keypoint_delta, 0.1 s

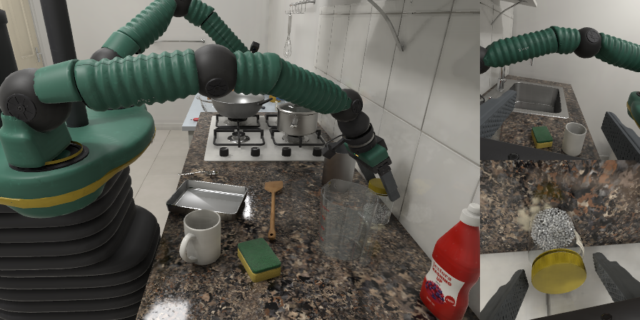R 370 398 732, 52 84 13, -24 0 97, 84. L 29 178 910, -3 7 -100, -100 6 4, 110. Base. Camera 496, 0 41 91, 100 -1 0

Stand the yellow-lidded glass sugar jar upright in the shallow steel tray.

R500500500500499499500499499 L500500500500500500499500500 B500500500
